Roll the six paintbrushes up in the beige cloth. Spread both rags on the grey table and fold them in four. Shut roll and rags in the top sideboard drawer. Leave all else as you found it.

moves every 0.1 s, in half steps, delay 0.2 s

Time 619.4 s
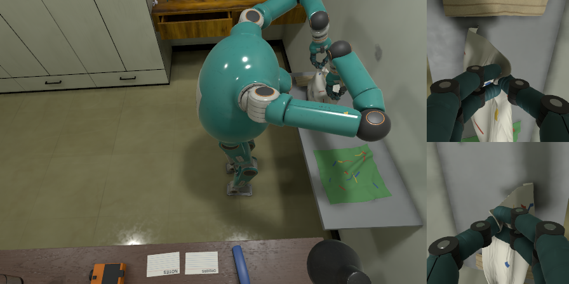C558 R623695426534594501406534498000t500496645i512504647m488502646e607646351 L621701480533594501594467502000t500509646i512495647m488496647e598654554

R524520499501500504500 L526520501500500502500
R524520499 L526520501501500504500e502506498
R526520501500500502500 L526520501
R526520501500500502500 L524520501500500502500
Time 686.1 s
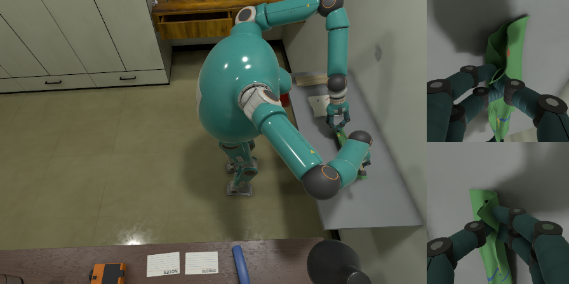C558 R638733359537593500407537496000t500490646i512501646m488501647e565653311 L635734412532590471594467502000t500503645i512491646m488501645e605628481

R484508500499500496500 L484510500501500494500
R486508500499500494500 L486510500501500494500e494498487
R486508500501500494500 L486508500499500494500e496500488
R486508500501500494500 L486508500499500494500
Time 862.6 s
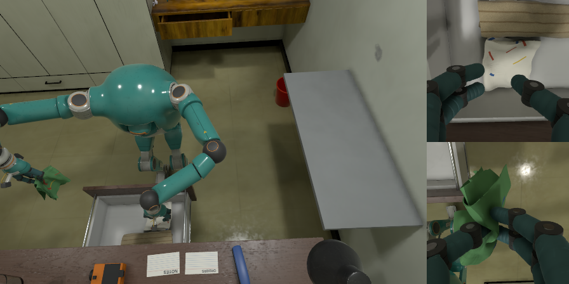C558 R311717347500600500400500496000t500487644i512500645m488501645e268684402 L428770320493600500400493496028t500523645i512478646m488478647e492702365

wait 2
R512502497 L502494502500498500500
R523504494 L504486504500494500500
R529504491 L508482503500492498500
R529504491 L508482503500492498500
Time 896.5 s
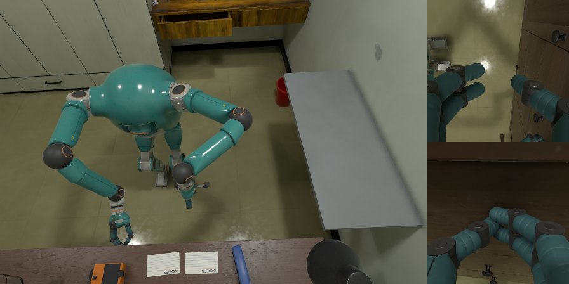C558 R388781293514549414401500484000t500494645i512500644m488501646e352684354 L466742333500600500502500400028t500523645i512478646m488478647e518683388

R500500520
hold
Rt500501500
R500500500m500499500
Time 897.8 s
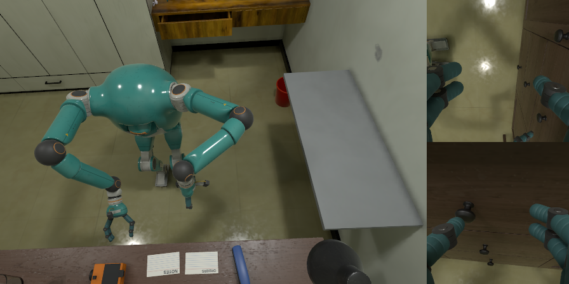C558 R383780304513555417401499484073t500453646i512544647m488544647e347679355 L466743335500600500500500400077t500548645i512454647m488454647e518683389

R478494522510500501500i500501500e450496503 L501502510500504500500
R478496524510500501500i500499500e450494505 L499504510
R476496525510500501500e446498505 L499502510500504500500
R476494525510500501500e444498508 L499502510
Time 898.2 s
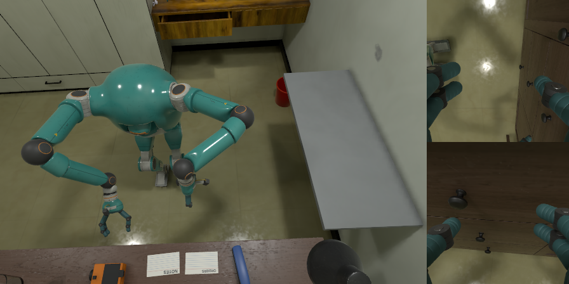C558 R378779309512561422401500484079t500451646i512548647m488547647e336678355 L466743338500600500497500400078t500548645i512453647m488453647e519683391

R474496525510500501500e447498509 L499504512500502500500
R475496527510500503500e449500511 L501504512500504500500
R477494527510500503500e445502512 L501502510500504500500
R477496527512500501500e447502513 L499504512502504500500
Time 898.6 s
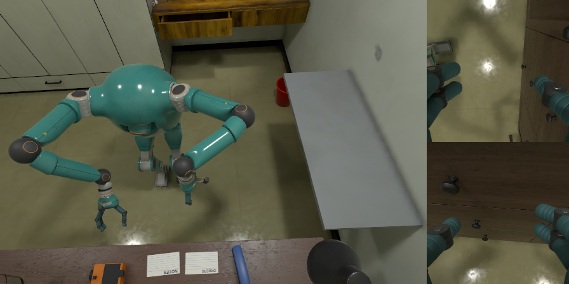C558 R372778315512567426401500484079t500451646i512547647m488547647e325678357 L466744340500600500495500400078t500548645i512453647m488453647e520684392

R474496525512500501500e449502517 L499504512
R475498527510500501500e449504517 L501506512500504500500
R474494525510500501500e450504521 L501502510
R476492525510500503500e452504521 L499502510500502500500
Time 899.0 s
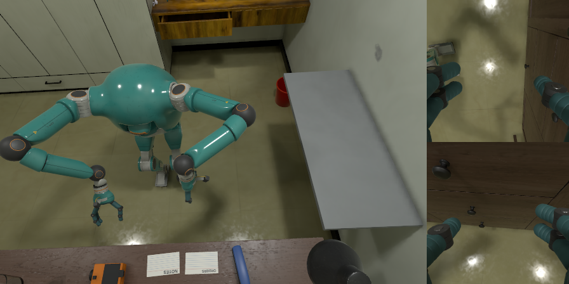C558 R367777321511573432401500484079t500451646i512547647m488547647e313678360 L466745343500600500492500400078t500548645i512453647m488453647e521683393

R476496525510500503500e454506521 L499504512500504500500
R476494523510500501500e456504523 L499502510500504500500
R476498525510500501500e458508522 L499504510
R478496524510500501500e462508522 L499502510500502500500
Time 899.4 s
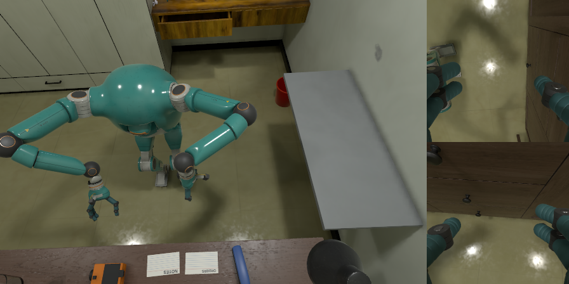C558 R362776327510578438401500484079t500451646i512547647m488547647e303679364 L466745345500600500489500401078t500548645i512453647m488453647e522684395

R478496522510500501500e460510524 L501504510500504500500
R478496520508500501500e464512524 L501504510500504500500
R480498522508500501500e466510524 L501504510
R480496520508500501500e470504523 L499500508500502500500
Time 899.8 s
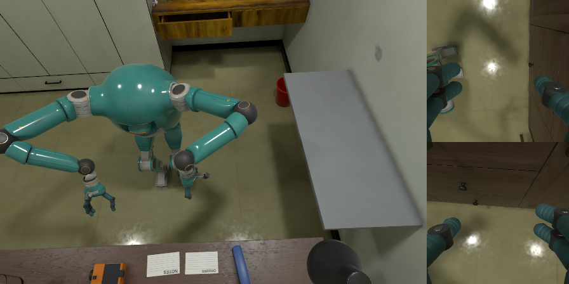C558 R357775332509582444401500484079t500451646i512547647m488547647e294681369 L466746347500600500487500401078t500548645i512453647m488453647e523683396

R480496520508500501500e474502523 L499500508500504500500
R484496518508500501500e476502521 L499502508
R487498513506500501500 L501504506
hold
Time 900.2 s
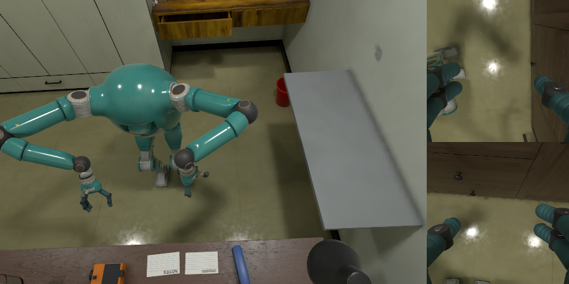C558 R352774336508586449401500484079t500451646i512547647m488547647e287682375 L466747349500600500485500401078t500548645i512453647m488453647e524683397

hold
R500500500
hold
hold
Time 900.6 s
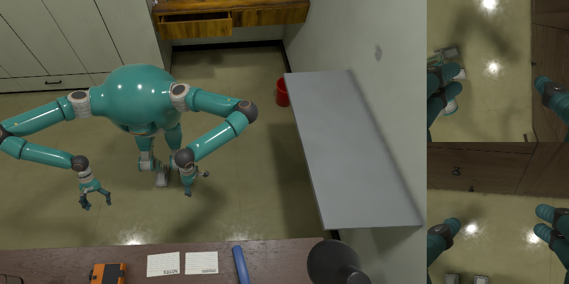C558 R351774338508587451401500484079t500451646i512547647m488547647e285682376 L466747350500600500485500401078t500548645i512453647m488453647e524684397

hold
hold
hold
hold
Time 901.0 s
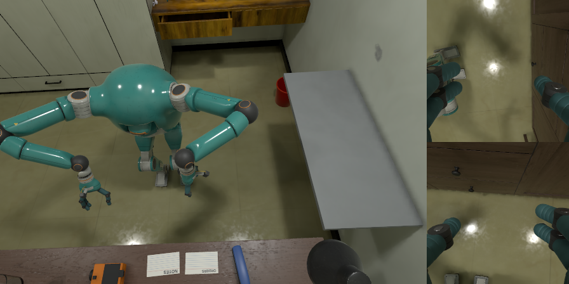C558 R351774338508587451401500484079t500451646i512547647m488547647e285682377 L466747350500600500485500401078t500548645i512453647m488453647e524684397

hold
hold
hold
hold
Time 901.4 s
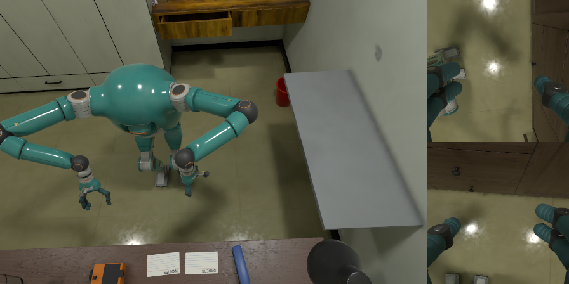C558 R351774338508587451401500484079t500451646i512547647m488547647e285682377 L466747350500600500485500401078t500548645i512453647m488453647e524684397

done
